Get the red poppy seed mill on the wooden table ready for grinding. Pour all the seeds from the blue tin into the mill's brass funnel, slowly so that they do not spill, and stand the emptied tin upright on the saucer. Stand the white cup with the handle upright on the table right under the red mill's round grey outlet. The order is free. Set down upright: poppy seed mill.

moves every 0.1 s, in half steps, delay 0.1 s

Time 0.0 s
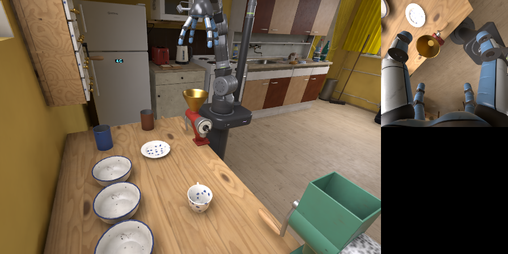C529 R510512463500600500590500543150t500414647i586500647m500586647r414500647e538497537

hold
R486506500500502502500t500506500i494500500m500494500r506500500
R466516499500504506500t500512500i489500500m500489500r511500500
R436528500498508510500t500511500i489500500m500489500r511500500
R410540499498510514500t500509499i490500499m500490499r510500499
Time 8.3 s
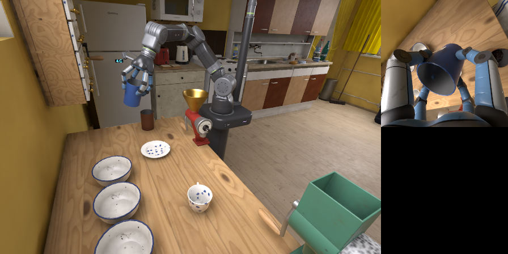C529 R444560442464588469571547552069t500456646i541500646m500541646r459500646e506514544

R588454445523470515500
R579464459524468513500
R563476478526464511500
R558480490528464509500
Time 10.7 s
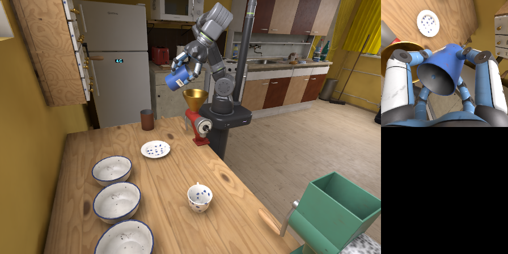C529 R493544444446584503454468583069t500456646i541500646m500541646r459500646e518504533

R508500496503492534500
R506500496503496526500
hold
hold
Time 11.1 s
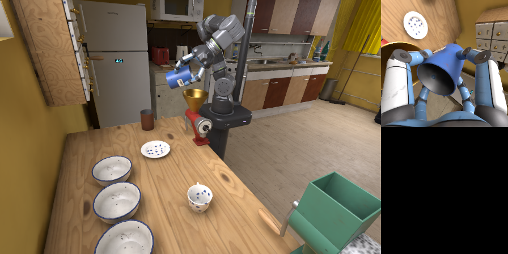C529 R494544444429570502458456579069t500456646i541500646m500541646r459500646e523502533

R500500500500500502500
R500500500m503477493
hold
hold
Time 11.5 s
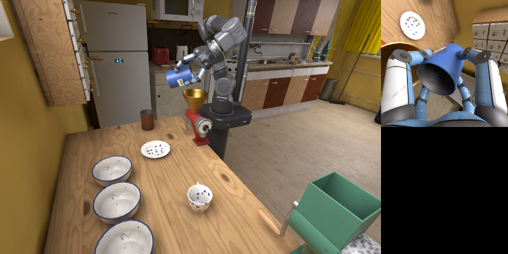C529 R494544444427568502459454579069t500456646i541500646m500541646r459500646e524501532

hold
hold
hold
R500500500500498502500
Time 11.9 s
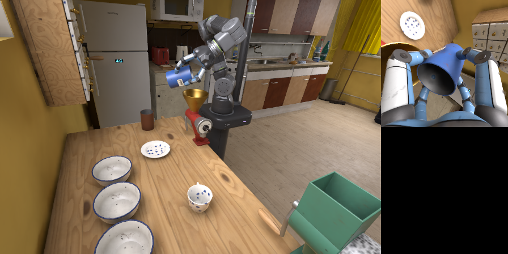C529 R494544444427568502459454579069t500456646i541500646m500541646r459500646e524501532

R502500500498496508500
R506502500499494516500
R508502498499490524500
R510504498499488530500
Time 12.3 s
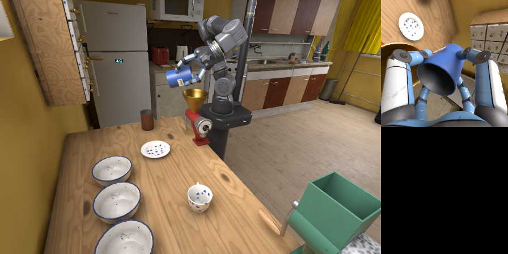C529 R495544443424565500460453578069t500456646i541500646m500541646r459500646e524501533

R510504498499488534500
R512502500499490534500
R512500500499492534500e516494497
R512498498499494532500
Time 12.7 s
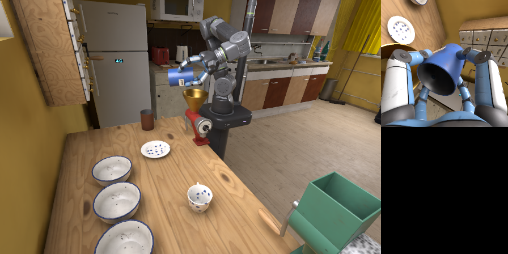C529 R496544443412547494465445576069t500456646i541500646m500541646r459500646e528500534

R512498498499496532500
R512498500499496530500
R510498502499496526500i478505493r522500494
R508500500499496520500
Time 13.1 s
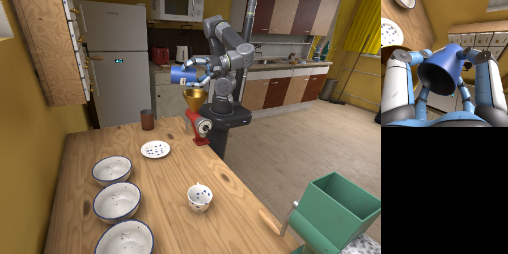C529 R498543443405530491474440575069t500456646i541500646m500541646r459500646e532498532

R506498500499498518500
R506498500499500516500
R506498500498500514500
R506500500500500514500
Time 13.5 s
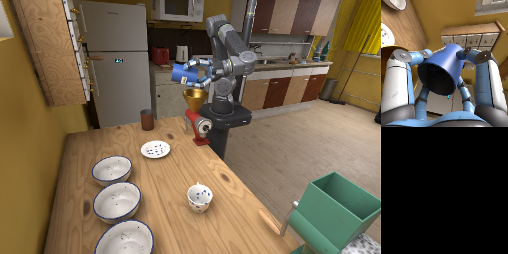C529 R499543443403520489479438575069t500457646i541500646m500541646r459501646e535497531

R506500500500498514500t500516496i476500493m500476493r524499493
R506500500500500514500
R506498500498500514500
R506498500498500514500
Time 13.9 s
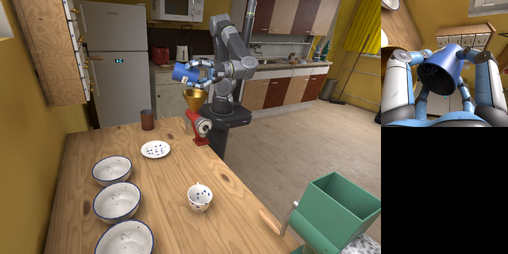C529 R500542443401512489484436575069t500457646i541500646m500541646r459501646e539496529

R506498502498500514500
R506498502498500514500
R506498500498500514500
R506500500500498514500
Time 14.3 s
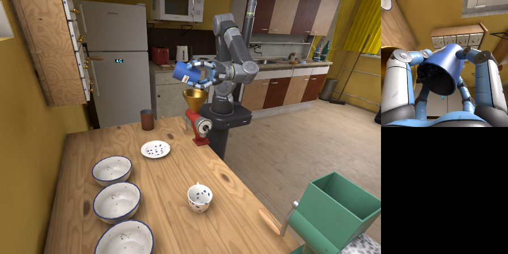C529 R501542443401504489489436576069t500457646i541499646m500541646r459500646e543495527

R506500500501498516500
R506500502499500516500
R508498502499500518500
R508500502499500516500
